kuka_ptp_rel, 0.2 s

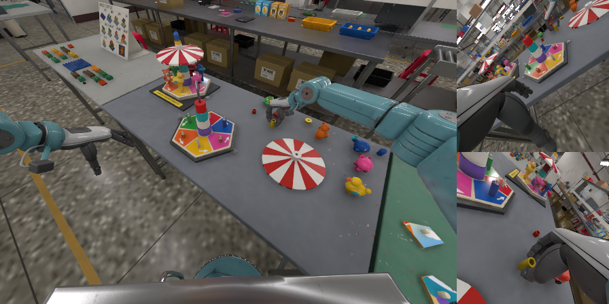R joints 87 35 -86 64 81 -45 1, 680 -218 34, 0 0 -100, 88 48 0, 25, tips 15 27 125, 21 67 126, 4 68 125. L joints 34 84 -26 124 79 -54 8, 452 331 110, 0 0 -100, -87 50 0, 96, tips 15 12 123, 21 -106 124, 4 -106 125. Torso joints 238. Base. Camera 172 -2 484, 61 -2 -79, -3 -100 0

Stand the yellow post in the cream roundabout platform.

R: PTP_REL {A1 -0.06, A2 0.02, A3 -0.01, A4 0.02, A5 -0.03, A6 0.06, A7 0.01}
R: GRIP(16.0)
R: SET_thumb({thumb_x 0.1, thumb_y 2.8, thumb_z 0.0})
R: SET_index({index_x 0.0, index_y -3.5, index_z 0.0})
R: SET_middle({middle_x 0.0, middle_y -2.9, middle_z 0.0})
